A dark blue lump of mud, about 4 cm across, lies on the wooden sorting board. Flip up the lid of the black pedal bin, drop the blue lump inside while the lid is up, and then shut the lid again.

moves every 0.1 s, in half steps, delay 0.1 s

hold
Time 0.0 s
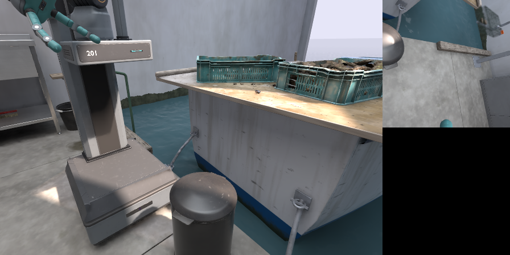C524 R438492376587548489507465407142t500418647i571541647m429541647e388386404

R500498500
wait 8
R500504500
R500514500e500514500
R500528500e500530500
R502544501e500544500
R502556501e499556496
R501564503e498562493
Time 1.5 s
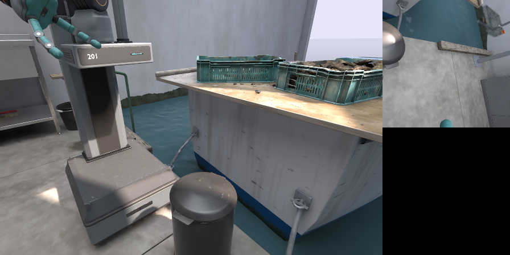C524 R438498376587548489507465407142t500418647i571541647m429541647e388393403

R499562502e498562493
R499554502e499554497
R500550500e500550500
R500550500e500550500
R500550500e500552500
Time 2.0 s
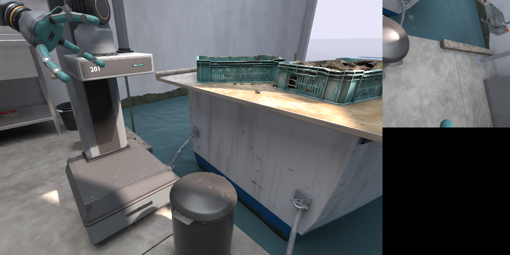C524 R438510376587548489507465407142t500418647i571541647m429541647e388405402

R500548500e499550502
R500550500e499550502
R500550500e499552502
R500552500e501552503
R500546500e502550507
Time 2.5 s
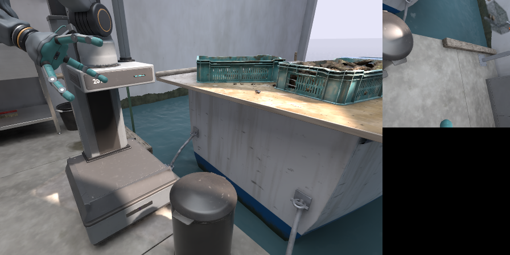C524 R438521376587548489507465407142t500418647i571541647m429541647e388416402

R500538500e502542511
R502522501
hold
hold
hold
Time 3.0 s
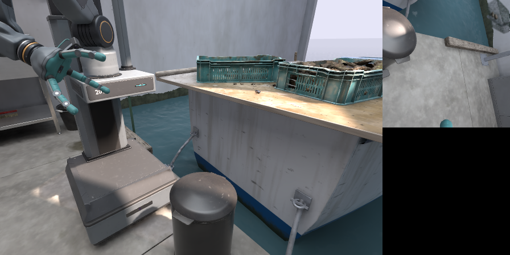C524 R438527376587548489507465407142t500418647i571541647m429541647e388421404

R502510494507502505500t500508500i493496500m507496500
R504520489514504509500t500512500i490494500m510494500
R509534480523508514500t500511500i490495500m510495500
R513542475528512516500t500508499i491495499m509495499
R517550470534514518500t500506500i491495500m509495500
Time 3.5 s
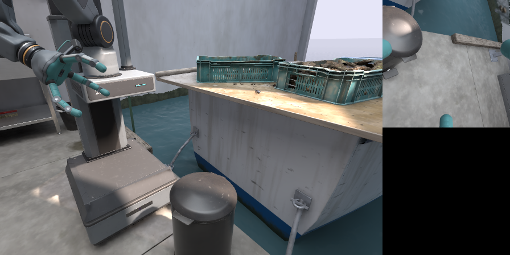C524 R439532374583555491506476403120t500431647i559534647m441534647e391422402

R519554469538518519500t500505500i491494500m509494500
R522556467540520520500t500506500i490494500m510494500
R523558470538520519500t500507500i490494500m510494500
R527558471538522518500t500508500i491495500m509495500
R529558472539522516500t500508500i496498500m504498500
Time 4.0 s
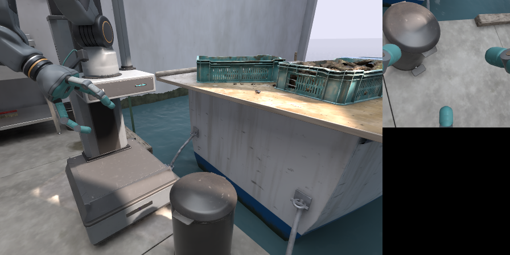C524 R443544367574567498494504400091t500442647i544525647m456525647e399428395

R531558473539524516500t500508500i497499500m503499500
R530560474538524513500t500499500
R531560477538524513500t500504500i489493498m511493498
R533560478538526513500t500504500i499499500m501499500
R536560481538526511500t500504500m498501500
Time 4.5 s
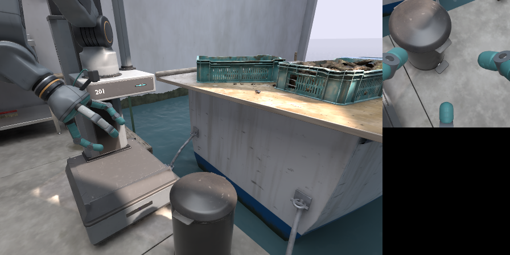C524 R450557362567574506476530408074t500449647i537521646m463521646e407438388

R536560481538526511500t500503500
R538560483538526511500
R539558484538526511500
R539558486538526511500
R539558486537526511500
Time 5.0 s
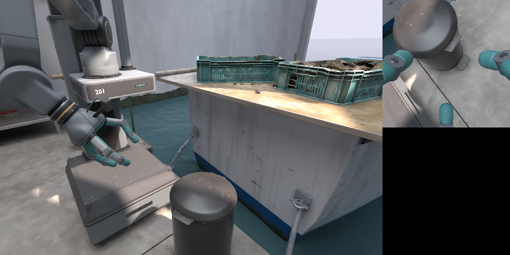C524 R458570359563576516457551426079t500452647i541524647m458524646e414451381

R538558488536526513500
R542558489536526513500
R542556489538528513500
R544556490538528513500
R543554492538528513500
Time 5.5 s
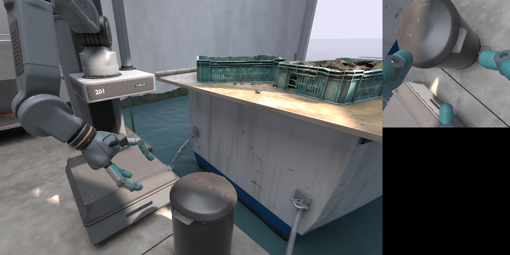C524 R466583357559576525439563452079t500452647i541524647m458524646e422465377

R542554494535526514500
R544554496535526514500
R544552496535526514500
R544552496535528514500
R543550498535528516500
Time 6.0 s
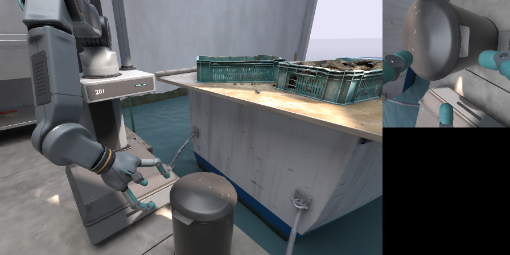C524 R476594356557575534426565482079t500452647i541524647m458524646e429481375

R544548501535528516500
R544548503535528516500
R541548504535528516500
R539548505535526516500
R534546506535526516500
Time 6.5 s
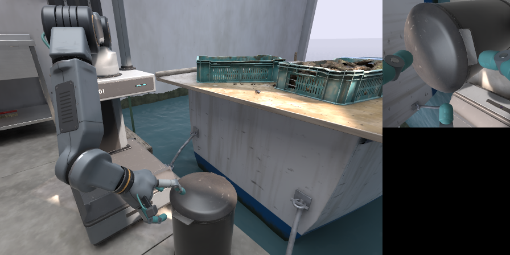C524 R485605356555572542418555514079t500452647i541524647m458524646e434498377

R530544506533526516500
R523540506531526515500
R517534506528524512500
R511528506522520510500
R504520506516514508500
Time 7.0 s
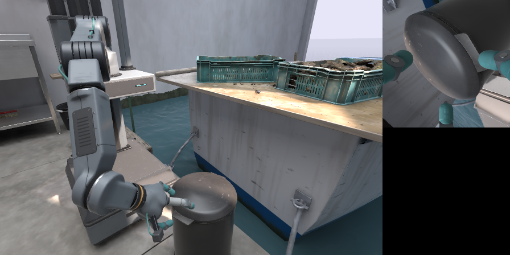C524 R490613358556568548417541539079t500452647i541524647m458524646e436515380

R501512503
R499506502504504501500
hold
hold
hold
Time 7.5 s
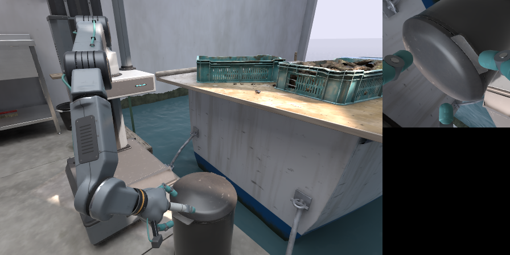C524 R490615358556567549418537544079t500452647i541524647m458524646e435518381

hold
hold
R500496500
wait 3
R504518508501500498500
R509540518501500496500
R514562528504498495500
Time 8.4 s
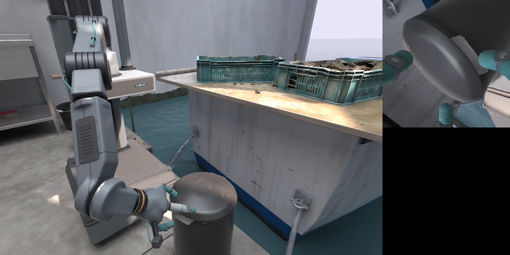C524 R490618359557566549418538544079t500452647i541524647m458524646e435521382

R519568536505498493500
R523554542
R527530545502500494500
R523502538
R518484527
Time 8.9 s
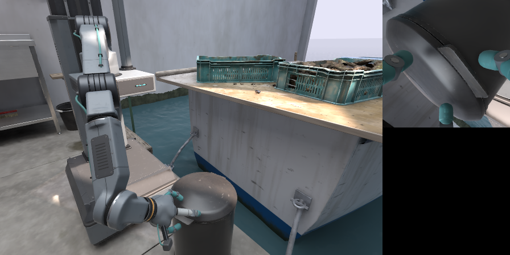C524 R495627367559563551419540544079t500452647i541524647m458524646e437532386

R509466518498498499500
R505452510
R501432509494496500500
R504414512491494501500
R508392520487492500500
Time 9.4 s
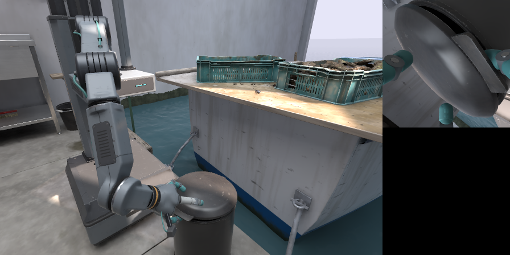C524 R497617370558564550419541541081t500452647i543524647m458524646e441513382

R515378531487490502500
R522372541485490501500
R527372550487490502500i498499499
R534378561487490502500
R540382569488490504500
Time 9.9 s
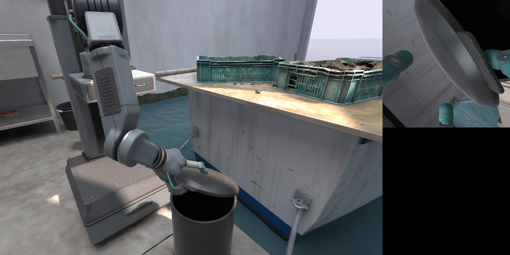C524 R501592378555570546416545532081t500452647i543525647m458524646e449480384

R545390577488490504500i497498500
R549398583488490504500i497498500
R556410589489492502500
R560418595489492502500i497498500
R564428601488492504500i497498500
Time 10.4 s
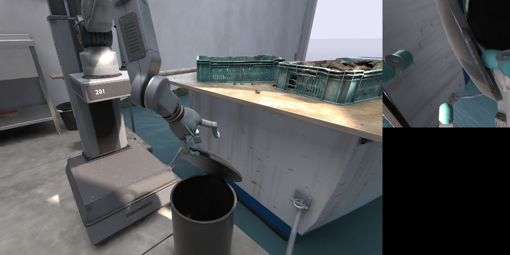C524 R512572396550575543413545522081t500452647i542525647m458524646e458455398

R567438606488492504500
R568450608488492504500i497498500
R567462606490492503500
R561474598490492503500i497498499
R553484586493494502500
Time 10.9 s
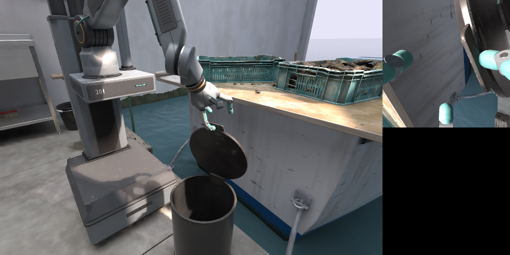C524 R526562417545580539411544513079t500452647i541523647m458524646e469442416

R541490570493494502500
R533494552
R520496533i501501501
Ri502501501
Ri502501501
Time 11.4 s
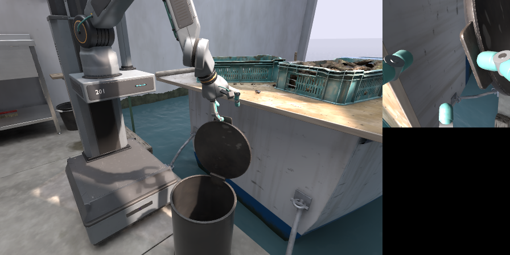C524 R532561428543582538410543510079t500452647i540523647m458524646e474440425

Ri501501500
hold
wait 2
R502476494506500502500t500509494i490494490m510494491
R508454494511500504500t500512490
R532434511518496508500t500512490i489494488m511493488
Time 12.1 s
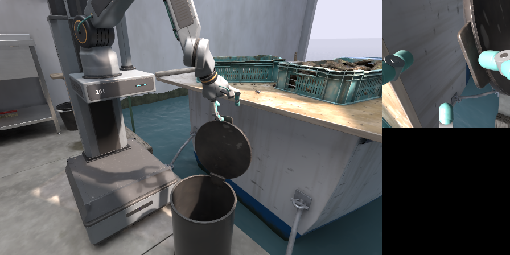C524 R533559428543581539410543510067t500458644i535520642m464521642e473439424

R557430537521492512500t500505494i496498494m504497494
R582434562519488517500i497498496m503498496
R593442579515486524500t500500499m501500498
R597450591507486530500t500501499
R598456596495486532500t500502497
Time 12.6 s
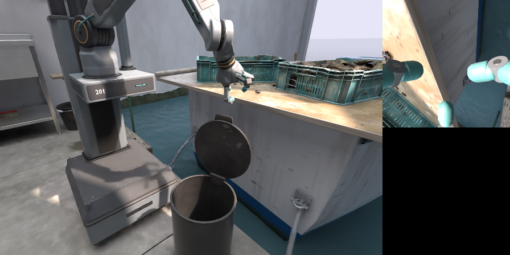C524 R547546438531580552405531509050t500466635i528516633m472516633e479441433

R595468599482488532500t500502501i497499499m503498499
R588478599472490531500t500504501i493496497m507496497
R578494597463494527500t500501499i501500500m499500500
R568504591459496522500m498502501
R556512583454498516500
